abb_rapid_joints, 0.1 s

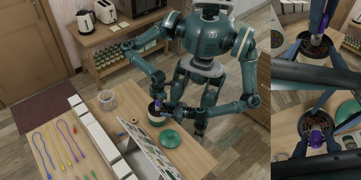R joints 79 29 -85 98 -100 91 -84, 454 -91 975, 0 0 -100, 47 88 0, 42. L joints 31 28 -53 91 -73 40 -71, 449 -46 938, 12 -96 -25, -99 -12 0, 71. Torso joints 459. Base. Camera 1155 267 1944, -55 -40 -73, -53 84 -6
T_ROB_R: MoveAbsJ [79.0,29.1,-85.1,97.9,-99.6,90.9,-83.9], vmax, fine, tool0;
T_ROB_R: g_MoveTo 42.3;
T_ROB_L: MoveAbsJ [31.3,27.9,-52.8,91.4,-72.6,40.0,-71.1], vmax, fine, tool0;
T_ROB_L: g_MoveTo 70.7;
Set_torso [458.8];
Set_base [0.0,0.0,0.0];

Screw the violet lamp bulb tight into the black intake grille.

T_ROB_R: MoveAbsJ [79.6,29.0,-85.9,97.6,-99.1,90.4,-100.4], vmax, fine, tool0;
T_ROB_R: g_MoveTo 27.3;
T_ROB_L: MoveAbsJ [31.4,28.0,-53.3,91.1,-73.1,40.0,-70.8], vmax, fine, tool0;
T_ROB_L: g_MoveTo 70.8;
